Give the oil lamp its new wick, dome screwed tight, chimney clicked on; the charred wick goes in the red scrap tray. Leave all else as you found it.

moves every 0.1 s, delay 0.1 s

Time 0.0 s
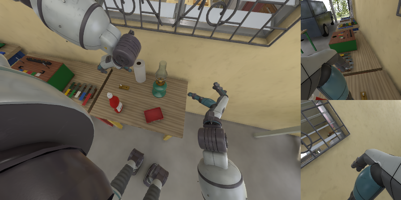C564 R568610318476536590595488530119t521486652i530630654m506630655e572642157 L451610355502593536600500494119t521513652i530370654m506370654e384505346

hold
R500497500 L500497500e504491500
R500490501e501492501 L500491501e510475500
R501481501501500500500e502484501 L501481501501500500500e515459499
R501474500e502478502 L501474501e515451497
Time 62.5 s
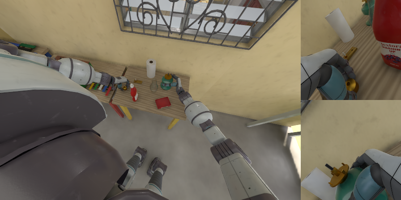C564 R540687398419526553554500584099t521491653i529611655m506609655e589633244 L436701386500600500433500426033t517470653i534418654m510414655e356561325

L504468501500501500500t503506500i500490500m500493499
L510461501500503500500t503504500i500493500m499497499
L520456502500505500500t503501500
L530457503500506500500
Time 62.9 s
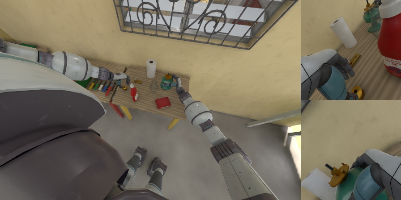C564 R540687398419526553554500584099t521491653i529611655m506609655e589633244 L438688387500600501431500428047t520476653i534409654m509408654e354553324

L539460504499506500500
L543465504499506500500
L548469505500507500500
L550472505500508500500
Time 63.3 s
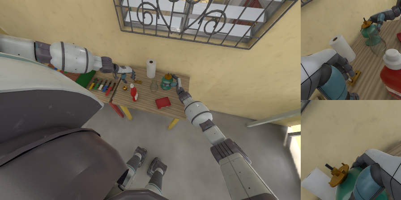C564 R540687398419526553554500584099t521491653i529611655m506609655e589633244 L454672388500600500425500434046t521475653i534409654m509408654e354549326

L552475505500508500500
L552478506500508500500
L553481506500508500500
L554482506500508500500e527511525
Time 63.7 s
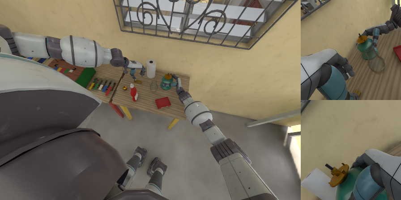C564 R540687398419526553554500584099t521491653i529611655m506609655e589633244 L477662390500600500417500444046t521475653i534409654m509408654e363555335

L554483506500508500500
L555485506500508500500
L555487506500508499500
L556489505500508499500
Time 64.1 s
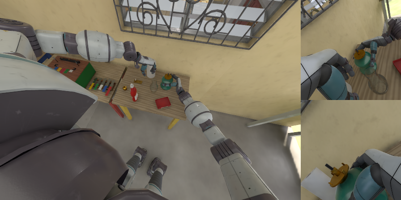C564 R539687398419526553554500584099t521491653i529611655m506609655e589633244 L499655392500600500411500454046t521475653i534409654m509408654e376560345

L556491506500507500500
L556493505500506500500e544511524
L556495506501506500500e545510523
L554499506501506500500e545510520
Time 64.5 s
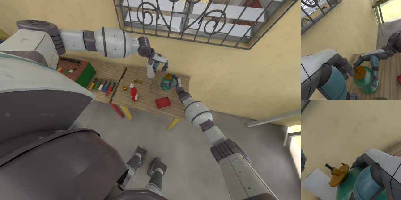C564 R540687398419526553555500584099t521491653i529611655m506609655e589633244 L519652394500600499408499461046t521475653i534409654m509408654e389564352

L547505504500505500500e542512516
L537508504501504499500e534511511
L522512502
L509514501501501500500
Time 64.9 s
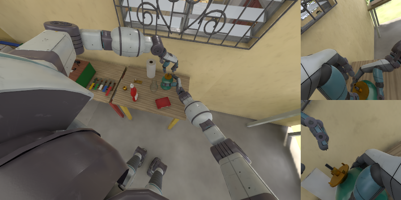C564 R540687398419526553554500584099t521491653i529611655m506609655e589633244 L537655396500600500405500468046t521475653i534409654m509408654e405568359

L501509501
hold
L500501500
hold
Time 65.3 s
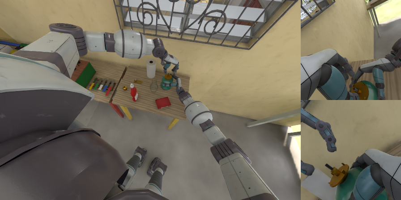C564 R540687398419526553554500584099t521491653i529611655m506609655e589633244 L538658396500600500405500468046t521475653i534409654m509408654e409571360

hold
L499503500t500496500i500503500m500503500
L499507501t500493500i500507500m500506500
L498510501499500499500t500490500i500510500m500509500
L498511501t500490500i500510500m500510500
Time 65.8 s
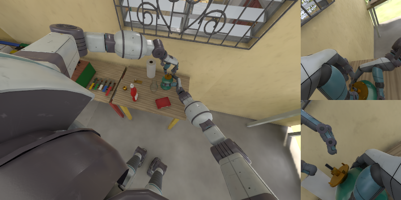C564 R540687398419526553554500584099t521491653i529611655m506609655e589633244 L538660396500600500405500468034t521469653i534416655m509414654e409572359

L498511501t500497500i500505500m500504500
L499511501t500497500i500503500m500504500
L499511500t500499500m500501500
L499511500t501494498i499504499m500503499
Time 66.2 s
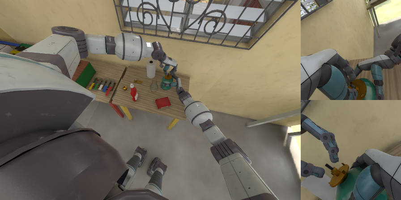C564 R540687398419526553554500584099t521491653i529611655m506609655e589633244 L537664397500600500405500468022t521464653i534422655m509420654e409574359

L499511500t500498500i500501500m500502500
L500510500t500497500i500502500
L500509500t501492498i500503499m500503499
L501506500t500501500i500499500m500499500
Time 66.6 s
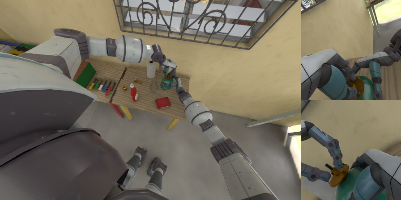C564 R540687398419526553554500584099t521491653i529611655m506609655e589633244 L537668397500600500405500468015t522459652i534424654m509423654e410575358

L500504501m500499501
Lt499506502
Lt500502501
Rt500535504i501470498m500486497
hold
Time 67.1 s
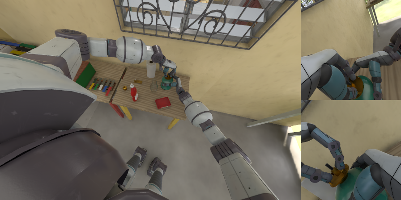C564 R540687398419526552554500584099t521491653i530611655m506609655e589633244 L537669397501600500405501468018t521462653i534422654m509424654e410576358

Lt500496500i500503500m500502501
Lt500494500i500504500m500504501
Li500504500m500504500
Lt500495500i500504500m500505500
Lt500499500i500504500m500503500
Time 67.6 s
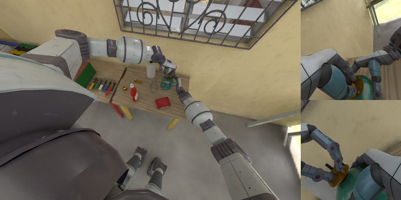C564 R540687398419526552554501584099t521491653i530612655m506609655e589633244 L537669397500600500405500468009t521456654i534427654m509428655e410576358

Lt501494498i499502499m500503498
L500500499t501487495i499504498m500506496
Lt502484494i499505498m499507496
L500498499t501488496i499504498m499506497
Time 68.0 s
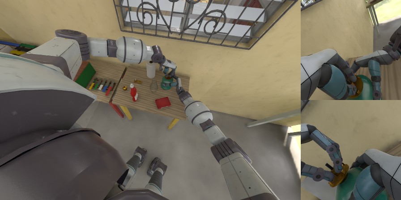C564 R540687398419526552554501584099t521491653i530612655m506609655e589633244 L537670397500600500405500468004t522453652i533429654m509428654e410576358

L500495499i499505498m500507497
L501493500
L501492500t501486495i499507498m500508496
L500492500t501484495m499509496
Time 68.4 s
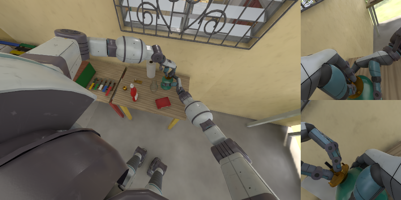C564 R540687398419526552554501584099t521491653i530612655m506609655e589633244 L537668397500600500405500468004t522453652i533429654m509428654e409576358

L500492499t501482493i499508497m499510495
L500493499t501485495i499507498m499509496
L500494499t500489496i499505498m499507497e500494502
L500495500
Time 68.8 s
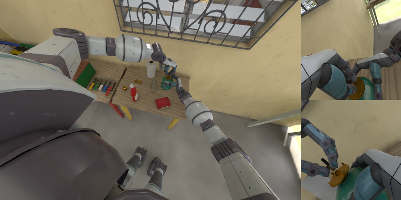C564 R540687398419526552554501584099t521491653i530612655m506610655e589633244 L537665397500600500405500468003t522452652i534429654m509429654e409574358

hold
hold
hold
hold
L499492497500497499500t500491497i499504499m500507497
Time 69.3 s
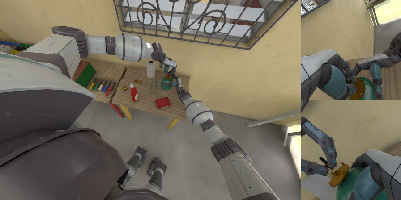C564 R540687398419526552554501584099t521491653i530612655m506610655e589633244 L537664397500600500405500468003t522453652i534429654m508429654e409573359

Rt501534504i499469498 L498486491501493499500t500492498i499503499m500506498
L495486479501486497500e479513488
L493493467501481496500t500491497i499504499e474525480
L491500460501475494500t500489497m500507497
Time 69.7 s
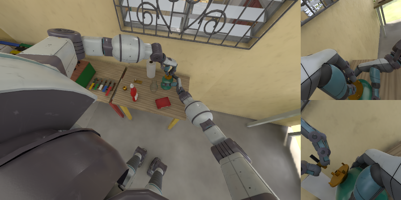C564 R540687398419526552554501584099t521491653i530612655m506610655e589633244 L536660391503600500410503456004t521453653i533429654m508429654e404574357

L492502460502471493500t500489496i499505498
L491510458501468492500t500488496m500508496
L492514457501465491500e493543472
L492518458500463490500e500547471
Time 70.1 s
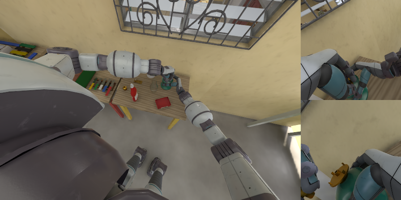C564 R540687398419526552554500584099t521491653i530612655m506609655e589633244 L532662375512599505436511424004t521453652i533429654m509429654e396588347

L492520460499462489500e507550470
L492525461497463489500e511552467
L492528463496463489500e515552464
L493534465495463489500e518551460
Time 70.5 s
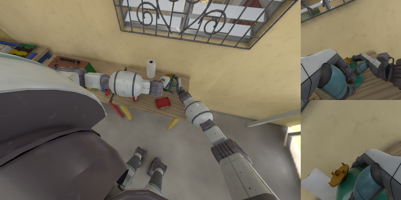C564 R540687398419526552554500584099t521491653i530612655m506609654e589633244 L529670360524596511484515402004t521453652i533429653m509429654e397606334

L493540467494464488500e520550457
L495543473494468489500e519544458
L496544480494473491500e517537463
L498537489496480493500e514526472
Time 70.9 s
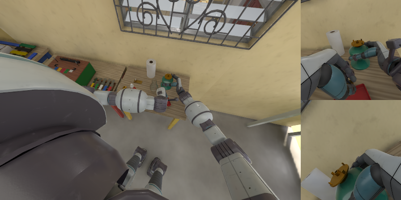C564 R540687398419526552554500584099t521491653i530612655m505609654e589633244 L527685349534593517532506405004t521453652i533429653m509429654e403625318

L499529494497488496500t500489497e509516482
L499517498498494498500t500491497i500503499m500507497e506508491
L500508500t499493498i500503500m500506498
Li500502500
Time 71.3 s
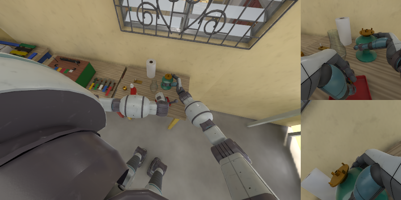C564 R540687398419526552554500584099t521491653i530612655m505609654e589633244 L527695347536591519547500412004t521454653i533429653m509429654e406633310

hold
hold
L499501499
L499503499
L500505500
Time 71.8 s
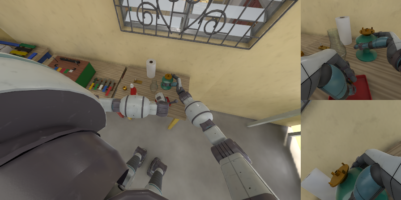C564 R540687398419526552554500584099t521491653i530612655m505609654e589633244 L527696346536591519547500412005t521454653i534429654m509429655e407633310

L500506500
L500505500
L500505500
L500505500
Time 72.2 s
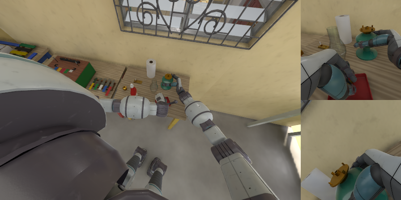C564 R540687398419526552554500584099t521491653i530612655m505609654e589633244 L527697347536591519547500412005t521454653i534429654m509429655e407633309

L500505499
L500505499
L500505500
L500506500
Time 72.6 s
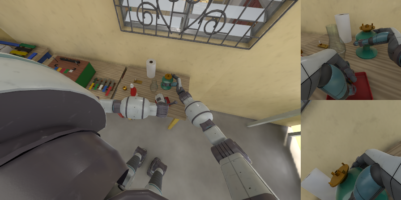C564 R540687398419526552554500584099t521491653i530612655m505609654e589633244 L527700347536591519547500412005t521454653i534429654m509429655e407634308

L500505500
L500505500
L500505500
L500505500
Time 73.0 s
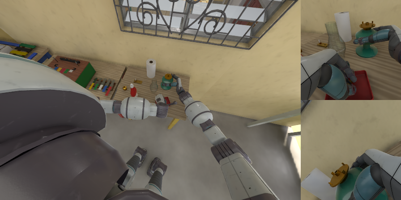C564 R540687398419526552554500584099t521491653i530612655m505609654e589633244 L527702347536591519547500412004t521454653i534429654m509429654e407634308

R500500500 L500500500t500491497m499506497
Li499503499
Lm499507497
L500500500
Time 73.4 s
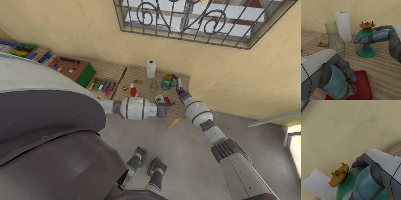C564 R540687398419526552554500584099t521491653i530612655m505609654e589633244 L527702347536591519547500412004t521454653i533429654m508429654e407634308

hold
Rt502534504
Lt500494498i500502499m500504498
L500500500500498500500t500499500i500501500m500501500
Lt500501500i500499500m500499500
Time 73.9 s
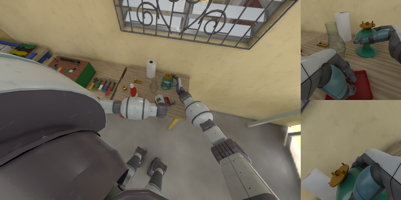C564 R540687398419526552554500584099t521491653i530611655m505609654e589633244 L527702347536591519547500412005t521454653i534429654m508429654e408635307

L500500500500498500500
Li500498500m500499500
L500499500t500501500m500499500
L500496500t500504500i500495500m500496500
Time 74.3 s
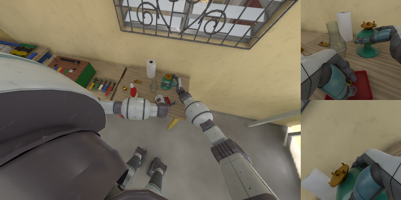C564 R540687398419526552554500584099t521491653i530611655m505609654e589633244 L527702347536591520549500413008t521456653i534427654m508427654e408635307

L500488500t500509500i500493500m500492500
L499478501t500507500
L498469501501502501500m501496500e496492510
L495462503501503503500e493488515
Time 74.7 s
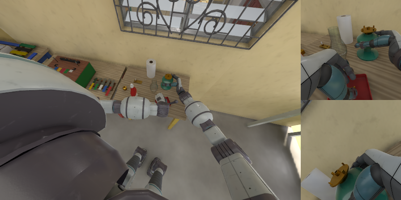C564 R540687398419526552554500584099t521491653i530611655m505609654e589633244 L526694347535591520548500412023t521463653i534421654m509420654e407634309

L489456506500505504500e488483519
L480452510500506505500e480477520
L472453513500507506500e473471522
L467457516501507506500e468466521
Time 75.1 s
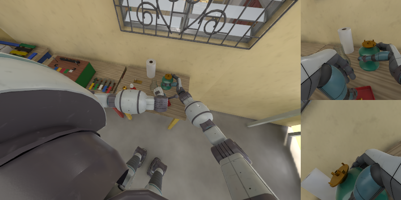C564 R540687398419526552554500584099t521491653i529611655m505609654e589633244 L519675350531593518541504409023t521464653i534420654m509420654e399625317

L463463519500508507500e463461520
L460467521500509507500e460455518
L457474525500509507500e457450515
L455482528500509507500e456447511
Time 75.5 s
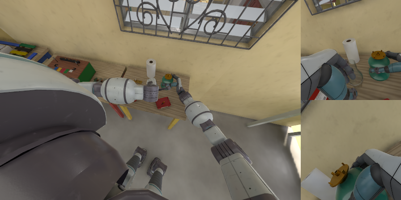C564 R540687398419526552554500584099t521491653i530611655m505609654e589633244 L506663357525596516531508405023t521464653i534420654m509420654e388613322

L455491532500509507500e459447508
L457500535499510507500
L461511538499510507500
L465518540499510507500
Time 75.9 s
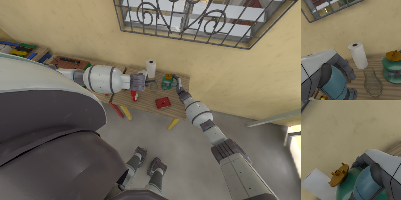C564 R540687398419526552554500584099t521491653i530611655m505609654e590633244 L486661372516598512515510402023t521464653i534420654m509420654e369588326

L469525541499509507500
L472528541499509506500
L474531540499509506500e496489503
L473530540500509505500e498491503
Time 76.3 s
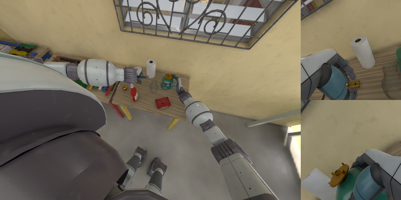C564 R540687397419526552554500584099t521491653i530611655m505609654e589633244 L475670386509599509503509400023t521464653i534420654m509420654e365582326

L471527541500508505500e499492503
L469526539499507504500
L473526532499506504500
L478528521499504503500
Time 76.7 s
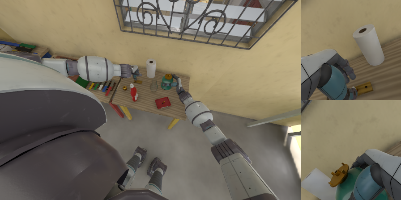C564 R540687398419526553554500584099t521491653i530611655m505609654e589633244 L462682403502600506491507401023t521464653i534420654m509420654e365579327

L489525511500503502500
L495520504
L500511500
hold
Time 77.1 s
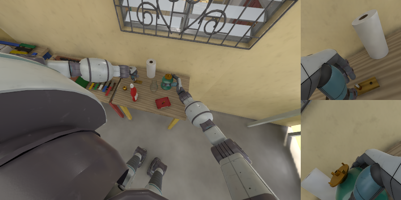C564 R540687398419526552554500584099t521491653i530611655m505609654e589633244 L459690406500600506488506401023t521464653i534420654m509420654e366582327

hold
L500500500
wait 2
L500501501t500498500i500502500m500503500
L501503502500502500500i499500500m500501500
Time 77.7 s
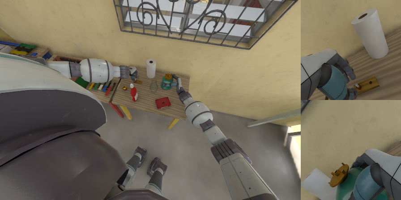C564 R540687398419526552554500584099t521491653i530611655m505609654e589633244 L459690406500600506488506401022t521463653i534421654m509420654e367582327

L502504503500503499500t500500501i500499500
L502505503500503499500t500501500
L502505503500503500500t501495499i500502500m500502500
L502505503500503500500t500498499i500501500m500501500
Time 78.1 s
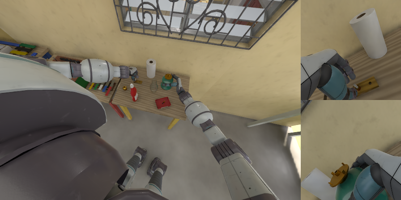C564 R540687398419526552554500584099t521491653i530611655m505609654e589633244 L460692408501600506484506402021t521462653i533420654m509421654e367583327

L502504504500503500500i500499500m499500500
L501505502t500496499i500501499m500502499
L500506501t501490498i500504499m500505498
L499507500t501488497i499506499m500506498
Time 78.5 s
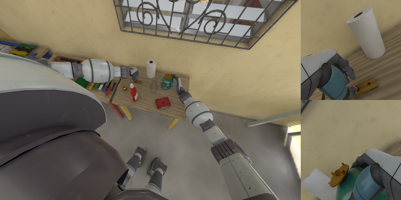C564 R540687398419526552554500584099t521491653i530611655m505609654e589633244 L460694408501600506481506402013t522456652i533422653m509424653e368584328

L500506500
L500506500t499509502i500497501m500496502
L500506500i501497501
L500506500i501497501m500496502
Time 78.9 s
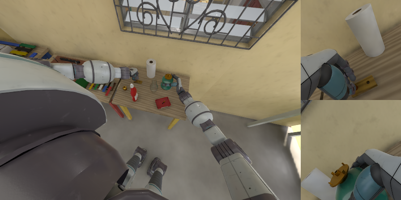C564 R540687398419526552554500584099t521491653i530611655m505609654e589633244 L460696409501600506481506402010t522454651i533424654m509425653e369586327

L501505500t500504501
L500505500
Rt500534504i499470498m501486498 L500506500
L499506500
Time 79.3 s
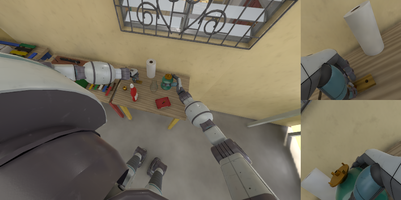C564 R540687398419526552554500584099t521491653i529611655m506609654e589633244 L460699408501600506481506402018t521461653i534423654m509423655e370588327

L500506500
L500505500
L501506500
L500506500
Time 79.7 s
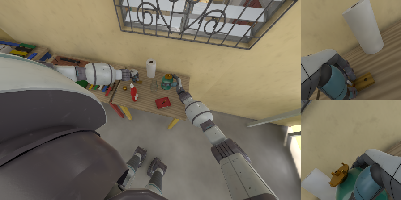C564 R540687398419526552554500584099t521491653i529612655m506609654e589633244 L460701409501600506481506402018t521461653i534423654m509423654e370589327

R500500500 L500500499
L499499499
hold
hold
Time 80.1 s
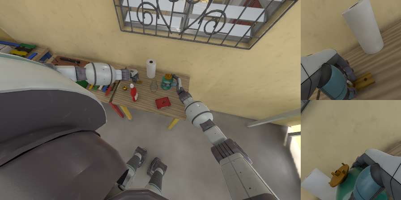C564 R540687398419526552554500584099t521491653i529612655m506609654e590633244 L460701408501600506481506402018t521461653i534423654m509423654e370589327

hold
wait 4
Lt500497500i500502500m500503500
Lt500495500i500504500m500505500
Lm500505500
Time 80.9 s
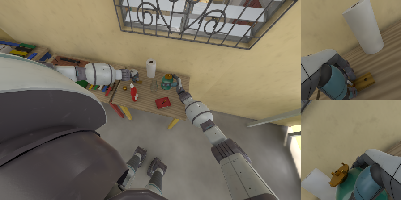C564 R540687398419526552554500584099t521491653i529611655m506609654e590633244 L460701409501600506481506402014t521459653i534424654m509425655e370589327

Lt500496500i500504500m500505500
Lt500499500i500504500
L500500500i500499500m500501500
Lt501494498i499501499m500502498
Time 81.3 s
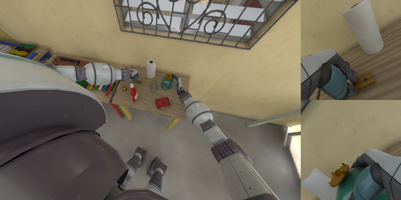C564 R540687398419526552554500584099t521491653i529611655m506609654e590633244 L460701409501600506481506402008t521457653i534428654m509430655e370589327

Lt501488496i499504498m500504497
Lt501485495i499507498m500506497
hold
L500495501
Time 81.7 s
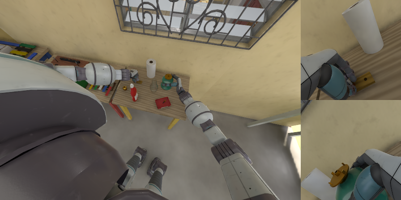C564 R540687398419526552554500584099t521491653i529612655m506609654e590633244 L460701408501600506481506402005t522455652i533429654m509431653e370589327

L500488501t501485495m499505498
L501479500500502500500i499506498
L502473500500504500500m499506498
L508465499500508500500t502487496
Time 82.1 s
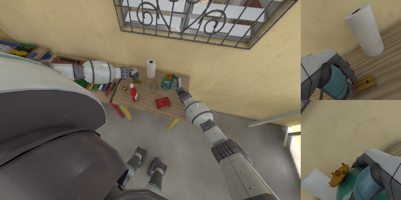C564 R540687397419526552554500584099t521491653i529611655m506609654e590633244 L460695408501600506480506402004t521454652i534428654m509431653e369586327

L518458498499511500500
L529455496499515500500
L537458495499518500500
L543464493499520500500
